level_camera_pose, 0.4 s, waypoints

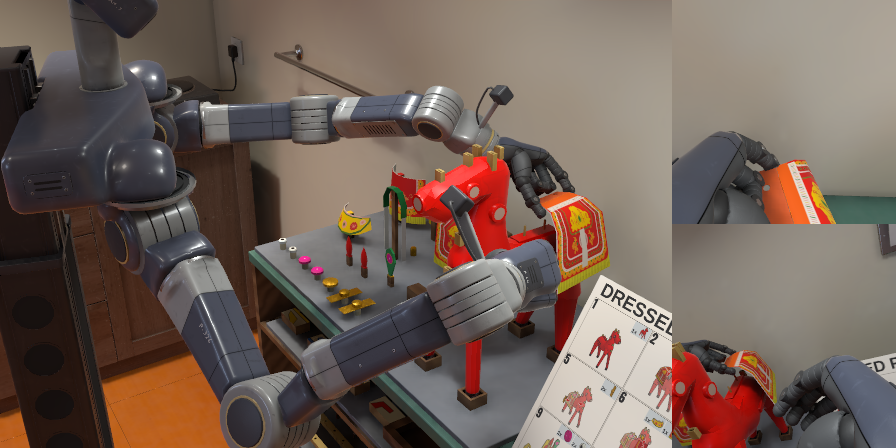R 190 494 883, -15 51 85, 96 -13 25, 29, tips 15 25 124, 21 69 125, 4 69 125, -12 70 122, -28 72 109. L 331 543 1169, 45 70 -56, -74 -6 -67, 48, tips 15 -4 125, 15 -89 125, 6 -45 63, -10 -43 56, -22 -42 51. Base. Camera 832, -2 44 90, 100 4 0
R547623471485551585596487525029t500500500i500500500m500500500r500500500l500500500 L583636542545570444426494433048t500500500i500500500m500500500r500500500l500500500 B500500500

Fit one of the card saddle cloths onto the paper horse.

Ri500501500 L577640536533575443414500449034t501484500i501515500m500500501
